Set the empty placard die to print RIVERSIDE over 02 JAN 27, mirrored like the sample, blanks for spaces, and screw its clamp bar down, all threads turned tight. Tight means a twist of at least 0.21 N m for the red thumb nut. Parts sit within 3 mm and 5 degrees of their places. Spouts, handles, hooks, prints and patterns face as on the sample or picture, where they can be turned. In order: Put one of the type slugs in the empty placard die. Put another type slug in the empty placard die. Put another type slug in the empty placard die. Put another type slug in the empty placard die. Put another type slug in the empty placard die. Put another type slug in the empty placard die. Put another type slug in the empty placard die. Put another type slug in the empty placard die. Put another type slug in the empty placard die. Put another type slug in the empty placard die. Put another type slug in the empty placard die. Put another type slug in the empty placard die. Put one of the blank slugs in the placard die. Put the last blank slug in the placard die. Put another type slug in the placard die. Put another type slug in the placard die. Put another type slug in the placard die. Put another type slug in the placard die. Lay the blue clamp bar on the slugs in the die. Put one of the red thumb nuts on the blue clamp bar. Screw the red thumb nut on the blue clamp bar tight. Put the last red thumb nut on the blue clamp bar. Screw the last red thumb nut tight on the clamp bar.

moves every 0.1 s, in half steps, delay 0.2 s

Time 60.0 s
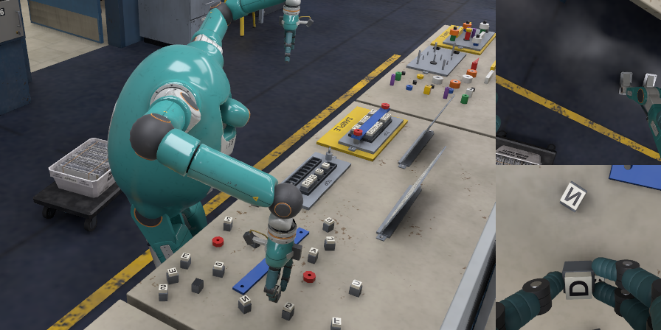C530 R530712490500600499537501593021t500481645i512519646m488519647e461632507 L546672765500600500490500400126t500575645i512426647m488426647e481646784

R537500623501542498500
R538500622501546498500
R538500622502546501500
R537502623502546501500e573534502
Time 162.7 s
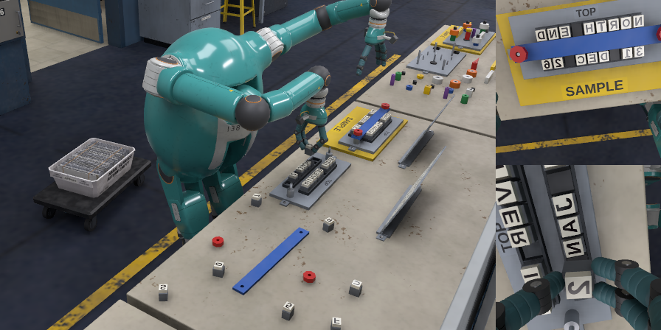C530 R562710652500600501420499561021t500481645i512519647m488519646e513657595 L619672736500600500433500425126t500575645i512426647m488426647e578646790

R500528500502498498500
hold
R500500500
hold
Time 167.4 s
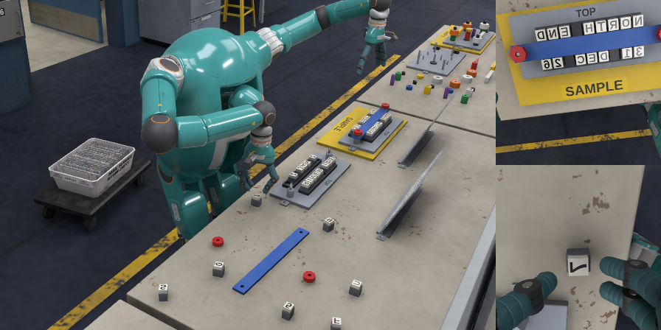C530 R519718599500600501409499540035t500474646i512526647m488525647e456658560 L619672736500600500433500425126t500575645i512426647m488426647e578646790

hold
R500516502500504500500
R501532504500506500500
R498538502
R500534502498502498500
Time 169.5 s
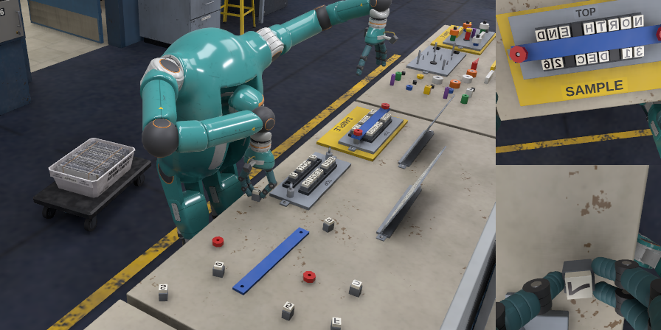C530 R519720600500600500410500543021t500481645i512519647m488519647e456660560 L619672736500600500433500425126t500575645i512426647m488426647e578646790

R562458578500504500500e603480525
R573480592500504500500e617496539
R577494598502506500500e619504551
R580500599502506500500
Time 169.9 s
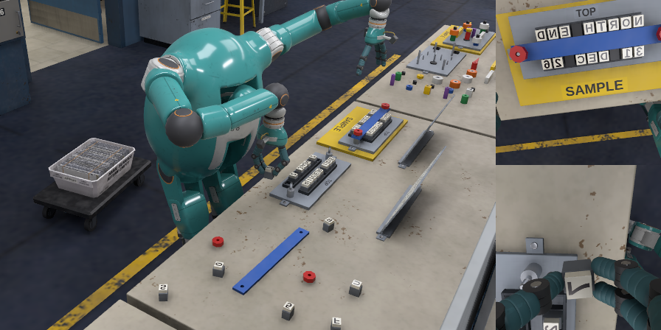C530 R530708613500600500411500545021t500481645i512519647m488519647e470654563 L619672736500600500433500425126t500575645i512426647m488426647e578646790

R577502598502504500500
R577498598500504498500
R577500598500506498500
R577504598502506500500
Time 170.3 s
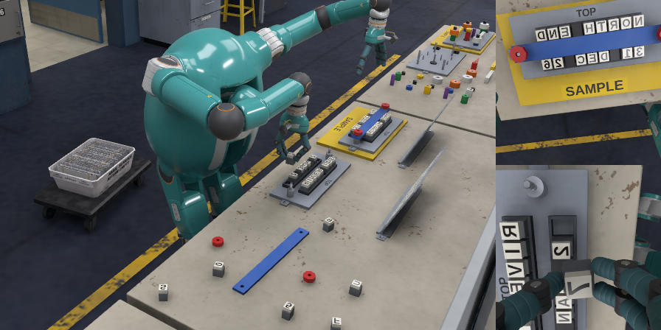C530 R547708634499600501412499548021t500481645i512518647m488519647e495655575 L619672736500600500433500425126t500575645i512426647m488426647e578646790

R575508596502504500500
R565522581502504498500
R550536563
R527546534
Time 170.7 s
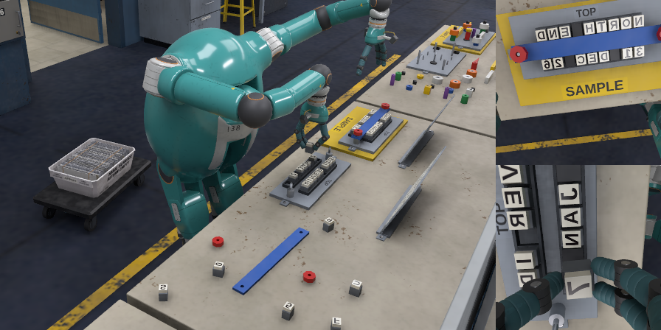C530 R563709656499600501414498551021t500481645i512518647m488519647e514655595 L619672736500600500433500425126t500575645i512426647m488426647e578646790

R510544511e504518514
R500528500
hold
hold
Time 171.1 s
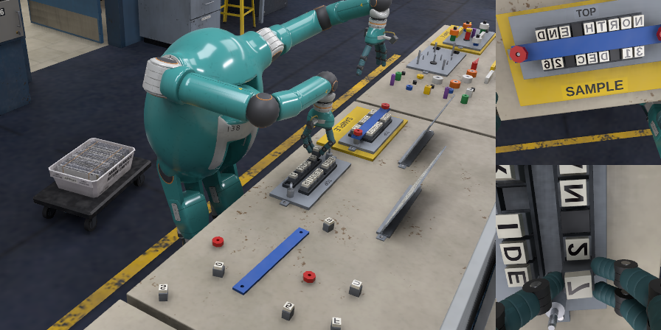C530 R568718662500600501415499552021t500481645i512518647m488519647e519660605 L619672736500600500433500425126t500575645i512426647m488426647e578646790

hold
hold
R500504500500504500500
R500510500500506502500
R500512500
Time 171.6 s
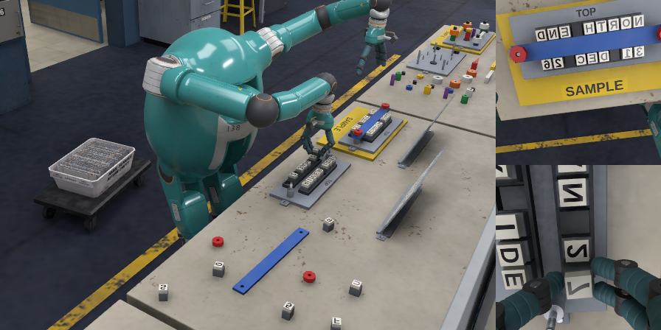C530 R568719662500600502415499552021t500481645i512518647m488519647e519660605 L619672736500600500433500425126t500575645i512426647m488426647e578646790

R500510500500502500500
R500510500
R500510500
R500510500
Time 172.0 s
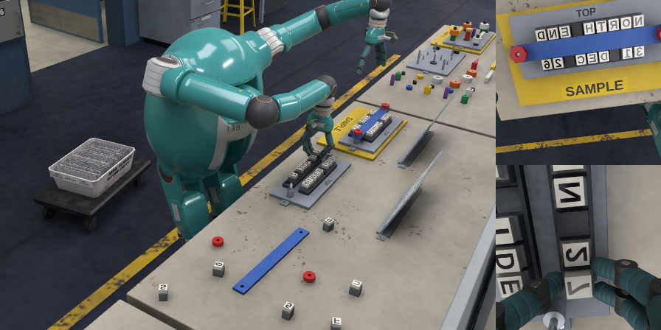C530 R568721662499600502416498555021t500481645i512519647m488519647e519661605 L619672736500600500433500425126t500575645i512426647m488426647e578646790

R500508500
R500506500
R500506500
hold
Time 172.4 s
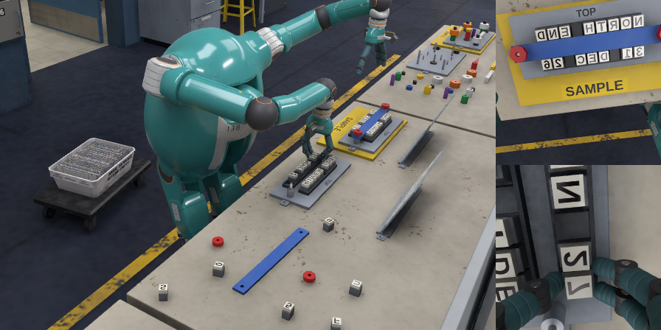C530 R568723662499600502416499555021t500481645i512519647m488519647e519662605 L619672736500600500433500425126t500575645i512426647m488426647e578646790

R500502500
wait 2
Rt500505499i500496499m500496499
Rt500501500i500499500m500499500
Rt500499500i500502500m500502500
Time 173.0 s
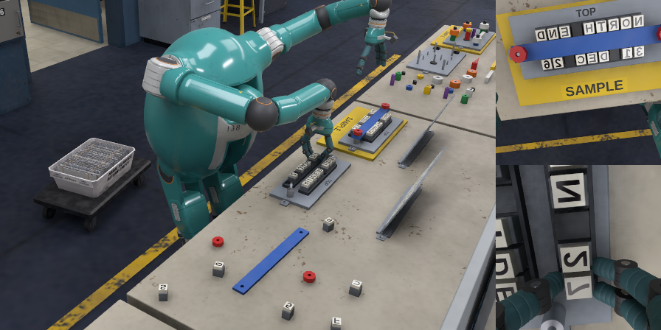C530 R568724662499600502416499555021t500480645i512518647m488519647e519663605 L619672736500600500433500425126t500575645i512426647m488426647e578646790

Rt500497500i500503500m500503500
Rt500496500i500504500m500504500
Rt500495500i500506500m500504500
Rt500497500i500504500
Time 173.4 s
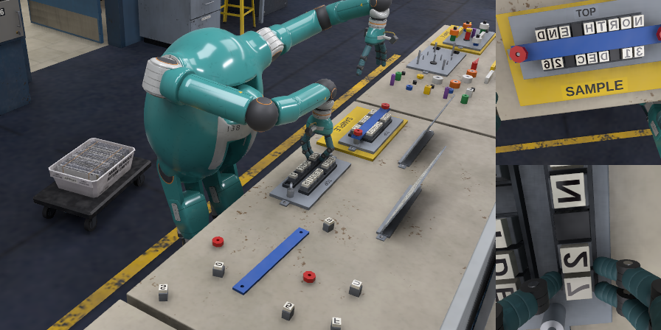C530 R568724662499600502416499555026t500478646i512521647m488521647e519663605 L619672736500600500433500425126t500575645i512426647m488426647e578646790

Ri500502499
Ri500500499
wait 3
R500488500
R500468500
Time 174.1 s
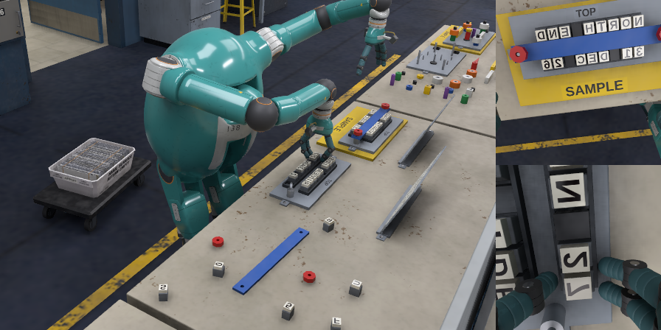C530 R568724662499600502416499555034t500474646i512525647m488525647e519663605 L619672736500600500433500425126t500575645i512426647m488426647e578646790

R492452487500502500500t500499500i500501500m500501500
R478446463
R462454435500510500500
R444472413500524500500
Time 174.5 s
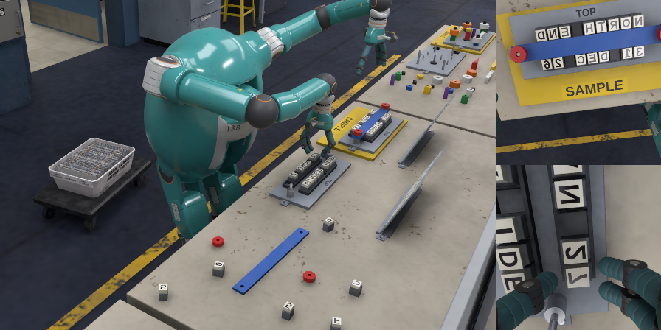C530 R567718661500600502417499555034t500474646i512525647m488525647e518660604 L619672736500600500433500425126t500575645i512426647m488426647e578646790

R436488398500538500500e429494406
R434498395500552502500e420496409
R434500399500566502500
R437500402498576502500
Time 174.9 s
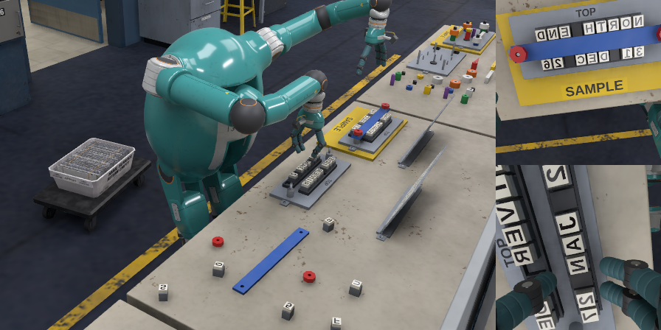C530 R557711644501600502427499568035t500473646i512526647m488525647e507657586 L619672736500600500433500425126t500575645i512426647m488426647e578646790

R439500406498580502500
R442502408500582500500
R442500408500582500500
R442500408498580502500
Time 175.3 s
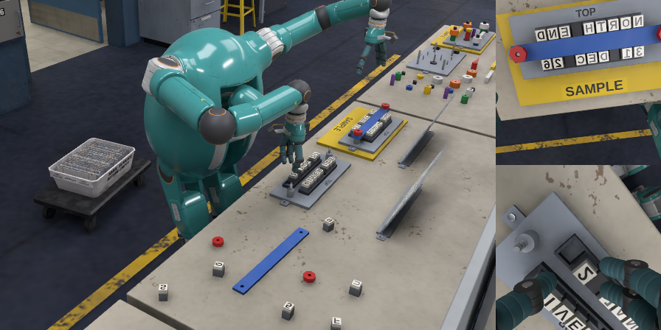C530 R543711622501600501473499596035t500473646i512526647m488525647e488657570 L619672736500600500433500425126t500575645i512426647m488426647e578646790

R442500408498580502500e404484470
R442500408500582502500e401482476
R442500408500582500500e404484482
R442502410498580500500e407486490
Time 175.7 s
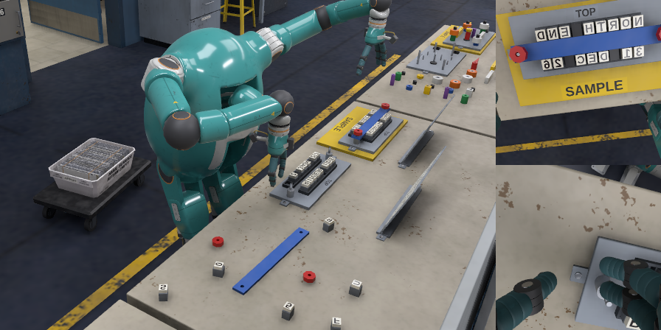C530 R530711602501600501533499594035t500473646i512526647m488526647e466655561 L619672736500600500433500425126t500575645i512426647m488426647e578646790

R442502410498580502500e412484495
R442496408498582500500
R440504408500582502500
R442498408500580500500
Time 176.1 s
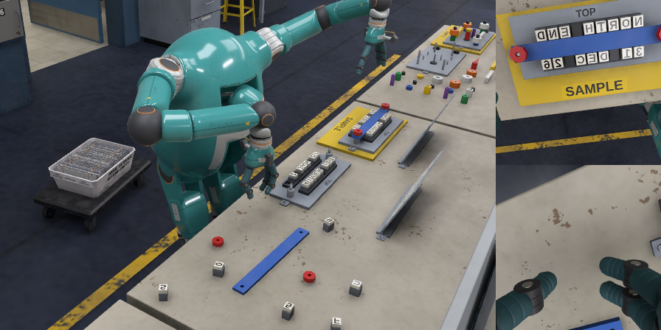C530 R518711582501600500581499558035t500473646i512526647m488526647e445651559 L619671736500600500433500425126t500575645i512426647m488426647e578646790

R442500408500580500500
R442500408498580500500
R442500408498582502500
R442500408500582502500
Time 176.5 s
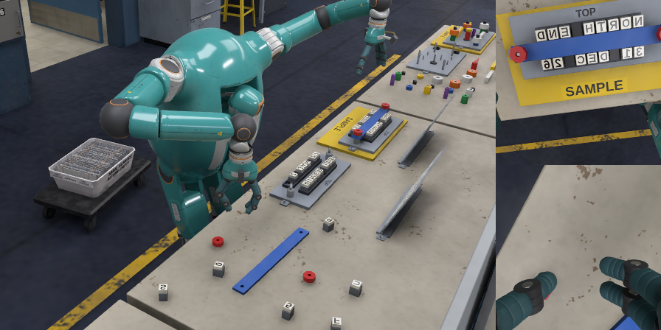C530 R505711561501600500600499501035t500473646i512526647m488526647e429648561 L619672736500600500433500425126t500575645i512426647m488426647e578646790

R442500408500580500500
R442500410498580500500
R442500408498580500500e485490506
R439500404498580500500e492492503
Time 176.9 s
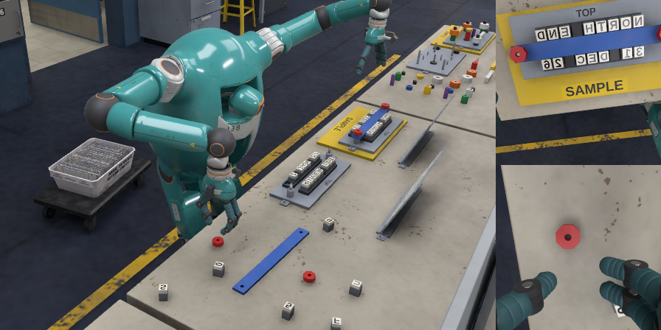C530 R492711541500600501582500442035t500473646i512526647m488526647e421646563 L619672736500600500433500425126t500575645i512426647m488426647e578646790

R436500400498574500500
R436502398498562500500
R436506400498550500500
R440518408500536502500
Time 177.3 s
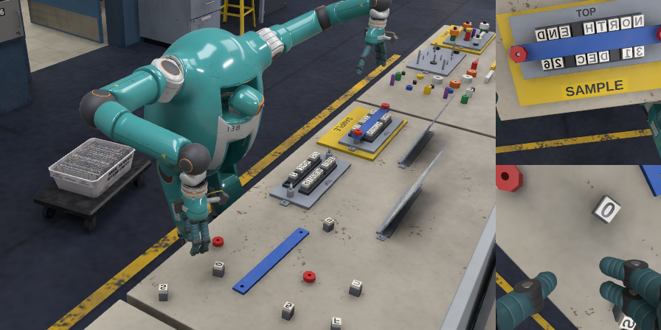C530 R479711520500600500536500407035t500473646i512526647m488526647e419645564 L619672736500600500433500425126t500575645i512426647m488426647e578646790

R453530428500520502500
R473538456498508500500
R489530479
R497514494
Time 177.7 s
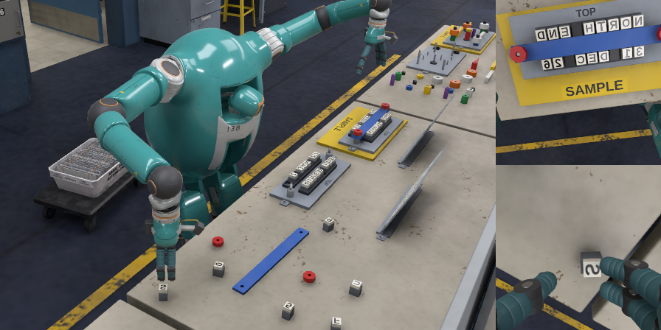C530 R466714501500600501508501400035t500473646i512526647m488526647e424650562 L619672736500600500433500425126t500575645i512426647m488426647e578646790

hold
hold
hold
R500516500
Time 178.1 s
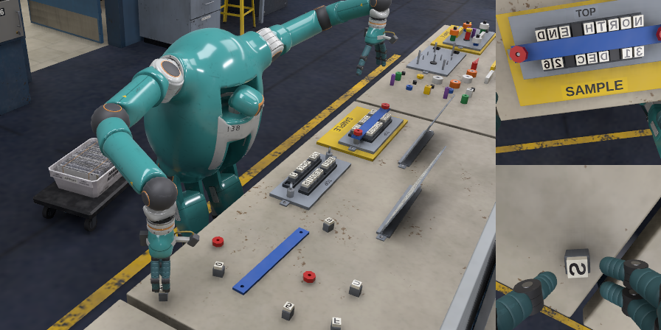C530 R465718498500600500507500400035t500473646i512526647m488526647e425652561 L619672736500600500433500425126t500575645i512426647m488426647e578646790

R502530502
R502538502
R502532500
R500520500
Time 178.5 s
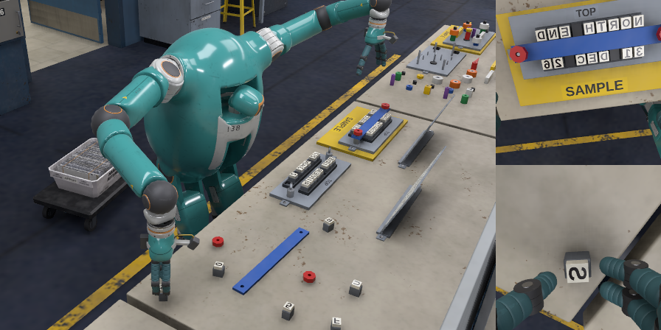C530 R465722498500600500507500400035t500473646i512526647m488526647e425654561 L619672736500600500433500425126t500575645i512426647m488426647e578646790

R500506500
hold
hold
Rt500506500i500495500m500494500
R500500500500500502500
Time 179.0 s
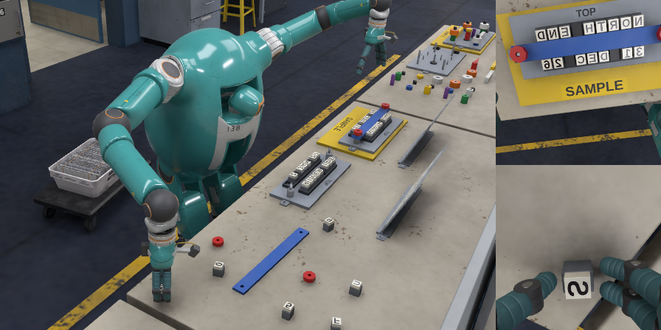C530 R465726498500600500507500400035t500473646i512526647m488526647e426656561 L619672736500600500433500425126t500575645i512426647m488426647e578646790

Rt500506500i500495500m500494500
Rt500506500i500495500m500494500
Rt500503500i500495500m500494500
R500498500t500502499i500499500m500498499
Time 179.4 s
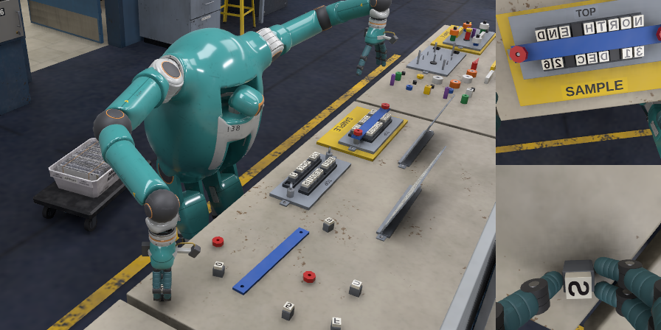C530 R465726498499600500507500400024t500479646i512521647m488520647e426656561 L619672736500600500433500425126t500575645i512426647m488426647e578646790

R500480500t500506498i500497499m500496498
R502458502500500498500t500510496i500495498m500494497e494474503
R510434513t500511496i500493497m500492497
R523420529
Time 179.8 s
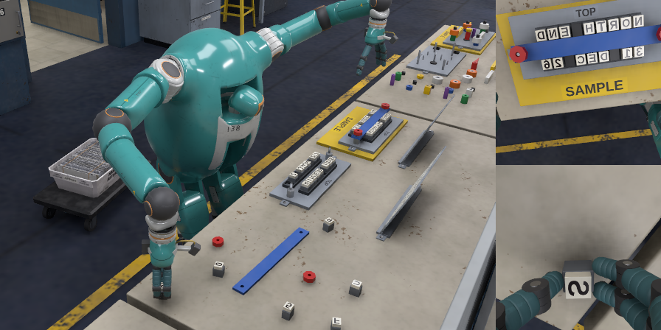C530 R465723498500600500507500400022t500480646i512519647m488519647e426655561 L619672736500600500433500425126t500575645i512426647m488426647e578646790

R543438558500496500500m500491498
R563460582500492500500i500493498
R573482596502488500500t500507498i500495499m500493498
R576494600502484500500t500508497
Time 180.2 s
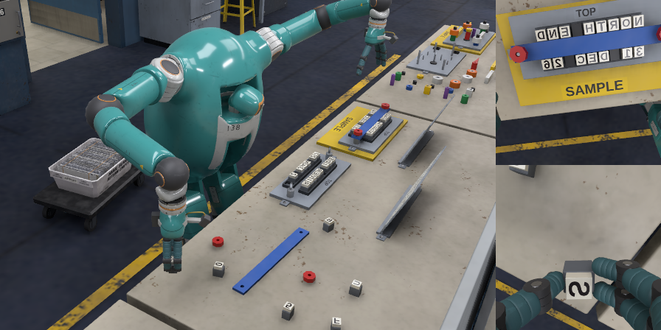C530 R472709508500600499509499400021t500481646i512519646m488519647e422647563 L619672736500600500433500425126t500575645i512426647m488426647e578645790

R576500602502480500500t500509497i500494498m500492497e506492499
R576502600500476500500t500510497i500493498m500491497
R576500600500476500500
R578500600502476498500
